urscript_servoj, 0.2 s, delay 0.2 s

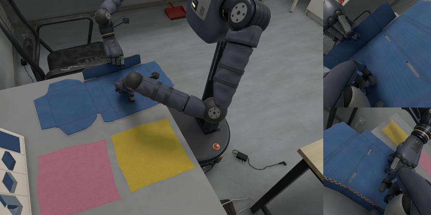R joints 56 45 -77 99 95 -57 -55, 444 -110 845, 0 1 -100, -12 99 1, 21, tips 17 22 106, 17 73 107, 6 43 74, -10 40 66, -22 39 60. L joints 25 28 -43 99 63 -70 -44, 446 57 799, 1 -2 -100, -12 99 -2, 21, tips 17 -22 106, 17 -73 108, 6 -44 74, -10 -40 66, -22 -39 60. Torso joints 724. Base. Camera 621 798 1633, -27 -58 -77, -93 36 6
servoj([0.9732, 0.7933, -1.3467, 1.7325, 1.6607, -0.9974, -0.9621]) # right
rq_move(198) # right
set_thumb([0.017, 0.022, 0.106]) # right
set_index([0.017, 0.073, 0.107]) # right
set_middle([0.006, 0.043, 0.074]) # right
set_ring([-0.010, 0.040, 0.066]) # right
set_little([-0.022, 0.039, 0.060]) # right
servoj([0.4443, 0.4808, -0.7500, 1.7193, 1.0934, -1.2164, -0.7636]) # left
rq_move(199) # left
set_thumb([0.017, -0.022, 0.106]) # left
set_index([0.017, -0.073, 0.108]) # left
set_middle([0.006, -0.044, 0.074]) # left
set_ring([-0.010, -0.040, 0.066]) # left
set_little([-0.022, -0.039, 0.060]) # left
set_torso([0.724])
set_base([0.000, 0.000, 0.0000])

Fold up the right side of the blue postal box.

servoj([0.9764, 0.7875, -1.3454, 1.7190, 1.6605, -1.0009, -0.9625]) # right
rq_move(202) # right
set_thumb([0.017, 0.024, 0.106]) # right
set_index([0.017, 0.071, 0.107]) # right
set_middle([0.006, 0.043, 0.075]) # right
set_little([-0.021, 0.039, 0.060]) # right
servoj([0.4398, 0.4769, -0.7572, 1.7023, 1.0836, -1.2124, -0.7653]) # left
rq_move(188) # left
set_thumb([0.017, -0.021, 0.107]) # left
set_index([0.016, -0.080, 0.112]) # left
set_ring([-0.010, -0.040, 0.067]) # left
set_little([-0.021, -0.039, 0.059]) # left
set_base([0.000, 0.000, 0.0007])
